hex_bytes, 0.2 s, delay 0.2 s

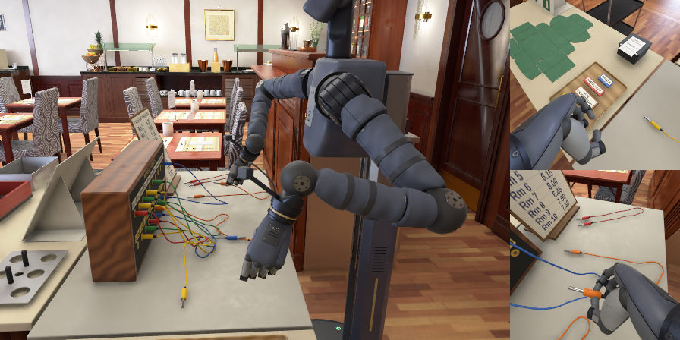R -110 540 1432, -47 80 -36, -8 37 93, 1, tips 16 35 106, 19 57 108, 6 45 62, -10 43 56, -22 42 51. L -9 446 715, -27 82 50, 31 -42 85, 11, tips 18 -29 107, 18 -66 107, 6 -43 74, -10 -41 66, -21 -39 60. Camera 635, 0 31 95, 100 -1 0

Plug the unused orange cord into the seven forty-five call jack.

9BB7E294C850801839FFF80882F7E880B7DA7E7800800800800800800800800800800800800800800800E28800800800800800800800800800800800800800800800
